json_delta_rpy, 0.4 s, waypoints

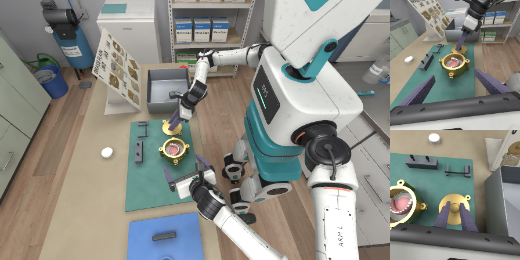R 481 -109 915, 47 1 -88, 1 -100 0, 30. L 427 127 965, 30 -76 -57, -93 -37 0, 128. Base. Camera 419 445 1615, -6 -60 -80, -100 5 4

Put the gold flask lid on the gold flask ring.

{"right": {"position": {"x": 0.0, "y": 0.3, "z": 20.6}, "grip": 0.18}, "left": {"position": {"x": 0.0, "y": -0.1, "z": 0.0}}, "base": {"forward": -0.1, "left": 0.0, "turn_left": 0.0}}
